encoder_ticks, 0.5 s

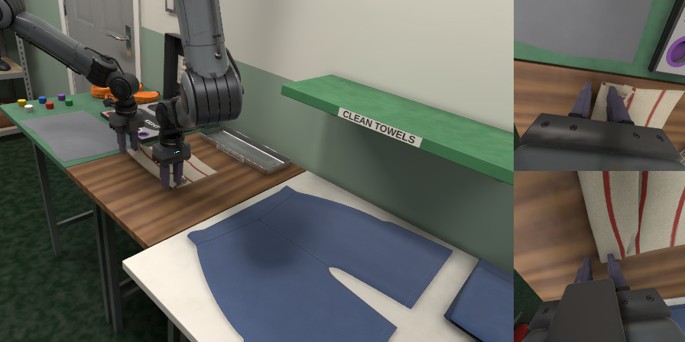R joints -3 25 -63 92 -22 -67 -2, 165 -72 847, 0 0 -100, 100 -3 0, 30. L joints -23 27 -34 98 -15 -63 -36, 174 179 848, 0 0 -100, 100 -3 0, 30. Torso joints 696. Base. Camera -375 -827 1426, 67 55 -49, 68 -72 12
2016,2331,1332,3094,1794,1286,2021,30,1786,2353,1659,3165,1872,1329,1638,30,696,0,0,2048

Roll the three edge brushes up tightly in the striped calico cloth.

2032,2321,1316,3051,1813,1316,2013,14,1808,2345,1645,3120,1884,1356,1631,14,696,0,0,2048
